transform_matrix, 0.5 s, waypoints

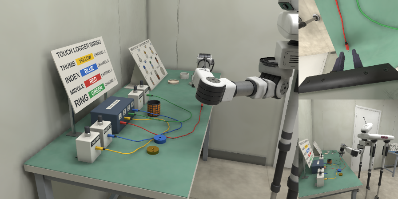R 555 -158 63, 4 -32 -95, 99 11 0, 25. Base. Camera 398 1232 563, 29 -89 -35, -95 -31 -1
matrix: -0.101 0.994 0.037 0.555 0.941 0.107 -0.321 -0.158 -0.324 0.003 -0.946 0.063; gripper: 0.025
base: 0.000 0.000 0.000

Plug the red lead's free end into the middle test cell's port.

matrix: -0.079 0.996 0.029 0.553 0.943 0.084 -0.322 -0.169 -0.323 0.002 -0.946 0.014
